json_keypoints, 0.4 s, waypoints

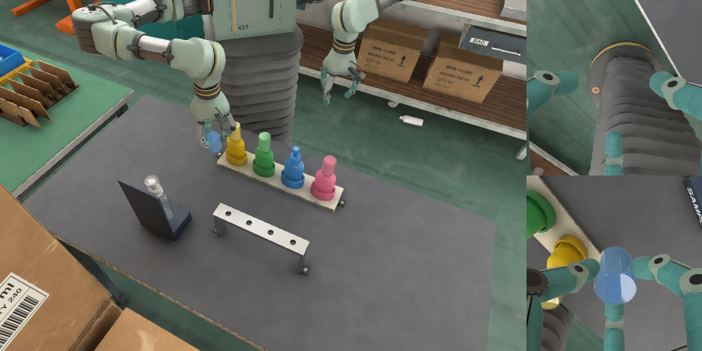R 500 -208 210, 0 -1 -100, -24 -97 1, 31, tips 0 -23 146, 21 12 146, -21 12 146. L 387 179 205, 0 0 -100, 69 -73 0, 70, tips 0 43 147, 37 -21 147, -37 -22 147. Base. Camera 1153 -241 861, -60 16 -79, 24 97 1
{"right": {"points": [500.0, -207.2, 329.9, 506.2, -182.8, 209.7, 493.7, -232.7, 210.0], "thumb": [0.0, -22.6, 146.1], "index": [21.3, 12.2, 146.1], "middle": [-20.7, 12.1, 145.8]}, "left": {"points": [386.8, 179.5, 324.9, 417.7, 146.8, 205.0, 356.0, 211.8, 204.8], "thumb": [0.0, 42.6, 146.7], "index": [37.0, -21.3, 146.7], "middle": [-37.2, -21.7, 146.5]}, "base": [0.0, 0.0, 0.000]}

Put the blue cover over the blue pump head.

{"right": {"points": [527.5, -79.6, 352.1, 531.9, -62.4, 232.0, 522.6, -98.2, 232.2], "thumb": [0.0, -19.1, 145.1], "index": [17.0, 9.8, 144.3], "middle": [-16.3, 10.7, 144.3]}, "left": {"points": [386.7, 180.1, 324.9, 417.7, 147.2, 205.0, 356.0, 212.2, 204.8], "thumb": [0.0, 42.5, 146.8], "index": [37.1, -21.4, 146.6], "middle": [-36.9, -22.0, 146.6]}, "base": [0.0, 0.1, 0.000]}
